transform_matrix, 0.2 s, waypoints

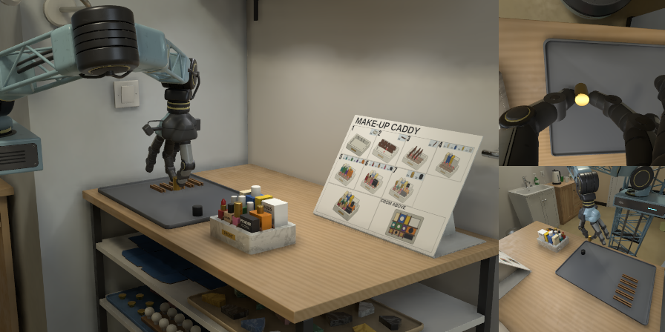R 527 -88 121, -2 9 -100, -9 99 9, 16, tips 0 -21 176, 30 102 172, 0 19 178, -30 104 172. Camera -157 -1680 544, 48 85 -22, 87 -50 -1
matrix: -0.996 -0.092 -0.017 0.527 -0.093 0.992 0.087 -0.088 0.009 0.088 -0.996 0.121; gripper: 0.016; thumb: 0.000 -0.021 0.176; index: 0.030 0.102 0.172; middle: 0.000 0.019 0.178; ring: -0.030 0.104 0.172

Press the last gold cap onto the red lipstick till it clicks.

matrix: -0.987 0.159 0.007 0.540 0.159 0.984 0.077 -0.144 0.006 0.077 -0.997 0.134; gripper: 0.001; thumb: 0.000 -0.018 0.174; index: 0.030 0.103 0.172; middle: 0.000 0.013 0.175
